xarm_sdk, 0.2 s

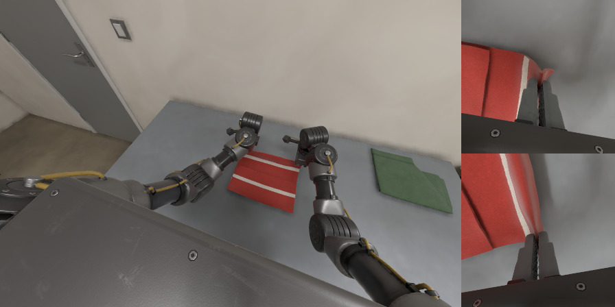R 614 -126 873, 15 -4 -99, 99 -1 15, 4. L 610 120 873, 15 6 -99, 99 -1 15, 5. Base. Head 20 54. Camera 119 25 1518, 55 20 -81, 34 -94 0
right.set_servo_cartesian([613.8, -126.0, 873.3, 171.5, 2.1, 89.3])
right.set_gripper_position(34)
left.set_servo_cartesian([610.4, 120.0, 873.1, 171.2, -3.5, 90.0])
left.set_gripper_position(36)
base.move(0.0, 0.0, 0.0)
head.move(20.1, 54.3)

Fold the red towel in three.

right.set_servo_cartesian([594.5, -126.6, 883.0, 169.0, 1.6, 89.2])
right.set_gripper_position(0)
left.set_servo_cartesian([591.7, 120.8, 882.9, 169.0, -3.3, 90.1])
left.set_gripper_position(0)
base.move(-0.1, 0.0, 0.0)
head.move(19.9, 54.3)
